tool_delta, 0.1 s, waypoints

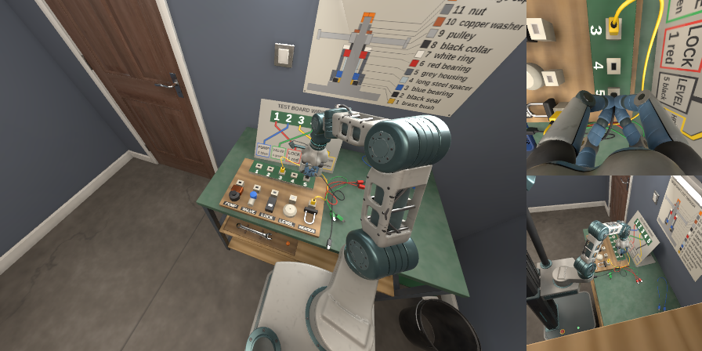R 206 614 500, 1 100 1, 90 -1 44, 3, tips 0 -11 156, 12 0 156, 0 11 156, -12 0 156. Base. Head 20 52. Camera 707, 0 79 62, 100 0 0

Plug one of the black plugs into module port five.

R500499507500500500497t500503498i496500498m500494497r506500498 B500500500 E498499
